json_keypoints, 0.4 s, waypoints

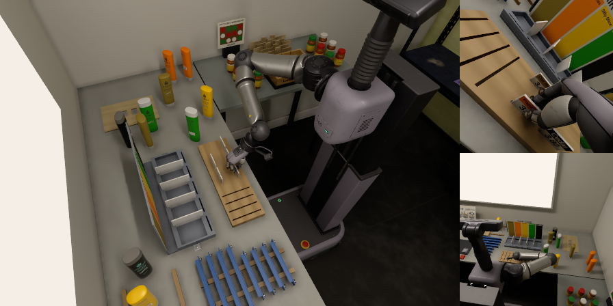R 405 -88 22, -1 0 -100, 100 0 -1, 0, tips 13 33 104, 20 43 105, 4 44 104, -9 34 53. Base. Camera 677 472 955, -24 -55 -80, -92 39 1
{"arm": {"points": [405.8, -88.4, 142.0, 394.7, -87.9, 22.1, 414.7, -88.0, 21.9], "thumb": [12.9, 33.3, 103.8], "index": [20.5, 43.4, 105.4], "middle": [4.1, 43.8, 104.2], "ring": [-8.5, 33.9, 52.6]}, "base": [0.0, 0.0, 0.000]}

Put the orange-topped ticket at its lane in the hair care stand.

{"arm": {"points": [424.2, -76.1, 207.5, 413.9, -77.7, 87.5, 434.2, -77.6, 87.4], "thumb": [17.8, 66.4, 83.5], "index": [14.4, 25.1, 95.7], "middle": [3.8, 28.8, 94.9], "ring": [-8.5, 33.9, 50.7]}, "base": [0.1, 0.0, 0.000]}
